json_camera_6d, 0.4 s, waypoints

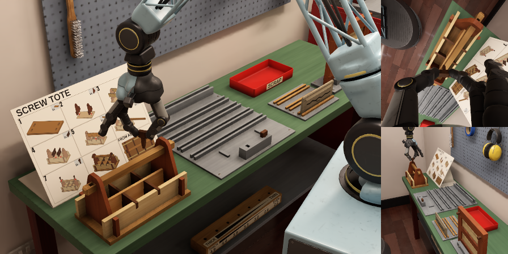R -127 9 1494, -1 84 54, -96 -17 24, 19, tips 0 -23 175, 30 100 175, 0 19 177, -30 100 175. Camera 1043, 0 -84 -54
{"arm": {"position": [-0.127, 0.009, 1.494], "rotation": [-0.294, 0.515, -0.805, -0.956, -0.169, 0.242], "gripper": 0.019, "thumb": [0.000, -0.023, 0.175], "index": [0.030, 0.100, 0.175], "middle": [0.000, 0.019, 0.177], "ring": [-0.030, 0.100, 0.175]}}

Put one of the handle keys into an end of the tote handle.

{"arm": {"position": [-0.257, 0.053, 1.408], "rotation": [-0.683, 0.389, -0.618, -0.730, -0.387, 0.564], "gripper": 0.005, "thumb": [0.000, -0.001, 0.165], "index": [0.030, 0.099, 0.175], "middle": [0.000, -0.016, 0.159], "ring": [-0.030, 0.100, 0.175]}}
